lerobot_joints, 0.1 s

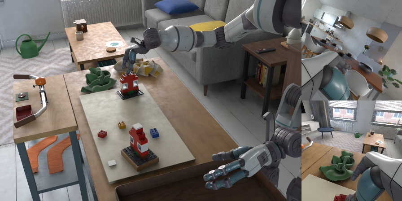R joints -16 46 41 107 16 -82 103, 394 -842 157, 44 -12 -89, -31 -95 -2, 26, tips 16 25 154, 22 89 155, 8 54 92. L joints 28 25 -17 114 12 -41 83, 762 119 286, 57 -72 -39, -82 -53 -22, 119, tips 21 14 152, 30 -130 154, 6 -130 154. Torso joints 544. Base. Camera 1413 649 1030, -53 -67 -52, -77 64 -4
{"right_j1.pos": -16.1, "right_j2.pos": 46.1, "right_j3.pos": 40.7, "right_j4.pos": 107.4, "right_j5.pos": 16.0, "right_j6.pos": -82.4, "right_j7.pos": 102.8, "right_grip.pos": 22, "right_thumb_x.pos": 16.0, "right_thumb_y.pos": 25.4, "right_thumb_z.pos": 153.7, "right_index_x.pos": 22.2, "right_index_y.pos": 88.8, "right_index_z.pos": 154.9, "right_middle_x.pos": 8.1, "right_middle_y.pos": 54.1, "right_middle_z.pos": 92.4, "left_j1.pos": 28.1, "left_j2.pos": 24.7, "left_j3.pos": -17.4, "left_j4.pos": 113.8, "left_j5.pos": 11.9, "left_j6.pos": -41.1, "left_j7.pos": 83.3, "left_grip.pos": 100, "left_thumb_x.pos": 21.4, "left_thumb_y.pos": 13.5, "left_thumb_z.pos": 151.9, "left_index_x.pos": 29.9, "left_index_y.pos": -129.6, "left_index_z.pos": 153.6, "left_middle_x.pos": 5.8, "left_middle_y.pos": -130.1, "left_middle_z.pos": 154.5, "t1.pos": 544.2, "forward.pos": 0.0, "left.pos": 0.0, "turn_left.pos": 0.0}

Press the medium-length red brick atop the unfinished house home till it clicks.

{"right_j1.pos": -15.7, "right_j2.pos": 47.3, "right_j3.pos": 40.2, "right_j4.pos": 107.6, "right_j5.pos": 15.6, "right_j6.pos": -83.8, "right_j7.pos": 103.0, "right_grip.pos": 22, "right_thumb_x.pos": 12.0, "right_thumb_y.pos": 25.7, "right_thumb_z.pos": 153.1, "right_index_x.pos": 22.7, "right_index_y.pos": 88.9, "right_index_z.pos": 154.9, "right_middle_x.pos": 8.0, "right_middle_y.pos": 54.2, "right_middle_z.pos": 92.6, "left_j1.pos": 28.0, "left_j2.pos": 24.7, "left_j3.pos": -17.3, "left_j4.pos": 113.9, "left_j5.pos": 12.0, "left_j6.pos": -41.0, "left_j7.pos": 83.3, "left_grip.pos": 100, "left_thumb_x.pos": 21.3, "left_thumb_y.pos": 13.5, "left_thumb_z.pos": 151.9, "left_index_x.pos": 29.9, "left_index_y.pos": -129.5, "left_index_z.pos": 153.6, "left_middle_x.pos": 5.8, "left_middle_y.pos": -130.1, "left_middle_z.pos": 154.5, "t1.pos": 544.8, "forward.pos": -0.1, "left.pos": 0.1, "turn_left.pos": 0.0}
